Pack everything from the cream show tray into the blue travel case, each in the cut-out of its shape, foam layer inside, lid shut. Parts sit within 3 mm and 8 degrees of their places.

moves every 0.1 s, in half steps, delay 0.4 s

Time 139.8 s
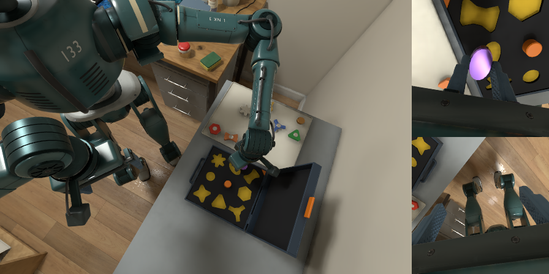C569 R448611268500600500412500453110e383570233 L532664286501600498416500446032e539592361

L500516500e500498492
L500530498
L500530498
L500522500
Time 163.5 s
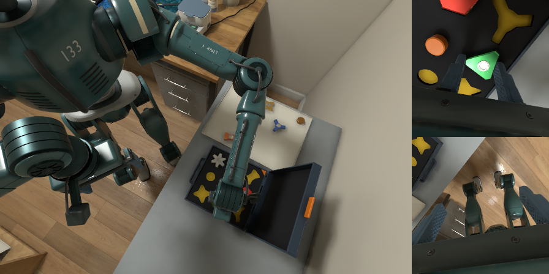C569 R448611268500600500412500453110e382570233 L515672255500600497480497402043e531599328

L500488500
hold
hold
hold
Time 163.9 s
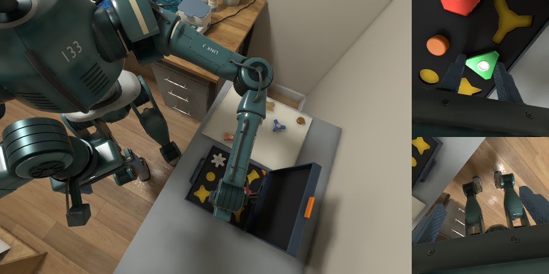C569 R448611268500600500412500453110e383570233 L515671255500600498480498402043e531598328

hold
hold
hold
hold
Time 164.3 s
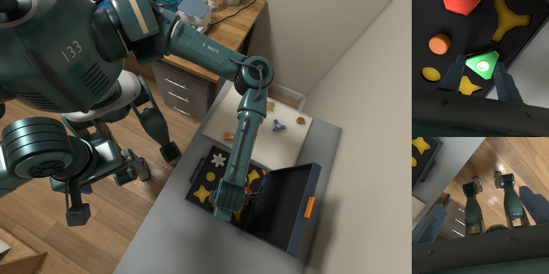C569 R448611268500600500412500453110e382570233 L515669255500600498480498402043e531598328

L500508500
L500516500
L500518502500502498500
L498514502
L500514502
L500514502500500502500
L500512502
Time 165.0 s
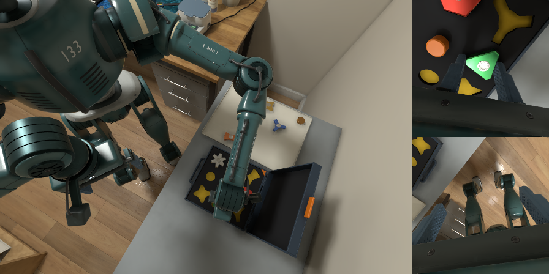C569 R448611268500600500412500453110e382570233 L515671255500600498480498402043e531599328

hold
L500510502
L500504502
L500496502
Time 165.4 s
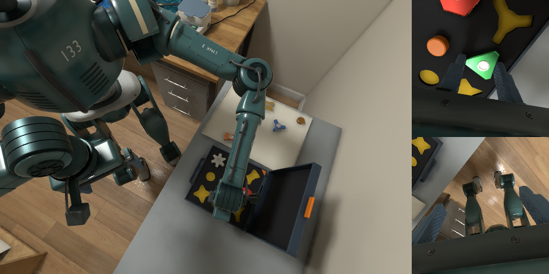C569 R448611268500600500412500453110e383570233 L515672255501600498479498402043e531599327

L500490502
L500484500
L500488500
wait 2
L500508500
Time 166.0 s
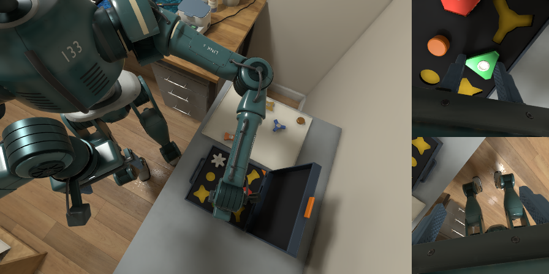C569 R448611268500600500412500453110e382570233 L515671255500600498479498402043e531599328

L500516500500498500500e497500493
L500518500
L500514498
L500514500
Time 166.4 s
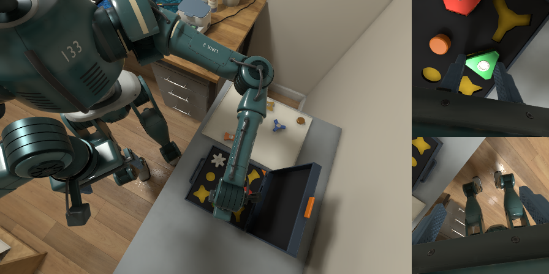C569 R448611268500600500412500453110e382570233 L515669255500600498479498402043e531598328

hold
hold
hold
L500504500
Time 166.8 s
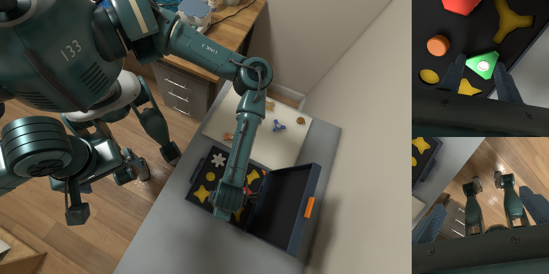C569 R448611268500600500412500453110e383570233 L515671255501600498480498402043e531598327

L500496500
L500488500
L500484500
L500488502
hold
L500500500
